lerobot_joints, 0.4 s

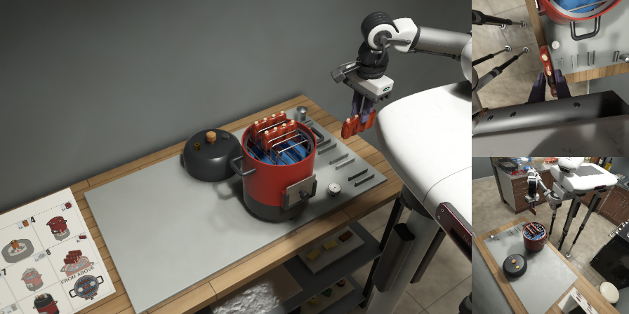R joints 71 115 -50 129 -45 100 -33, 502 34 338, 0 0 -100, 97 26 0, 20. Torso joints 679. Base. Camera -206 546 956, 71 -18 -68, -28 -96 -3
{"j1.pos": 70.9, "j2.pos": 115.0, "j3.pos": -50.2, "j4.pos": 129.4, "j5.pos": -45.3, "j6.pos": 100.2, "j7.pos": -32.9, "grip.pos": 18, "t1.pos": 678.8, "forward.pos": 0.0, "left.pos": 0.0, "turn_left.pos": 0.0}

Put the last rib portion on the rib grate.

{"j1.pos": 50.3, "j2.pos": 119.3, "j3.pos": -50.3, "j4.pos": 120.8, "j5.pos": -43.8, "j6.pos": 103.1, "j7.pos": -18.2, "grip.pos": 17, "t1.pos": 679.7, "forward.pos": -0.2, "left.pos": 0.0, "turn_left.pos": 0.0}
